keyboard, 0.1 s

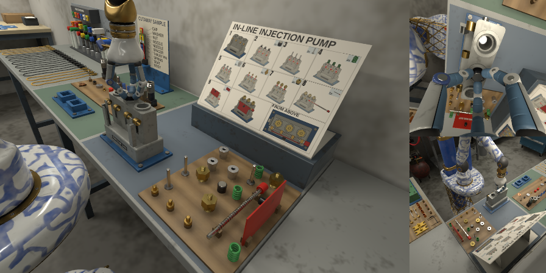R -192 257 603, 0 100 0, 86 0 51, 19, tips 0 -17 146, 15 8 146, -15 9 146. Base. Camera 1237, 4 54 84, 100 -7 0

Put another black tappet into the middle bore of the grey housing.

> x15 thumb 0 -4 1 index 5 3 3 middle -5 3 2
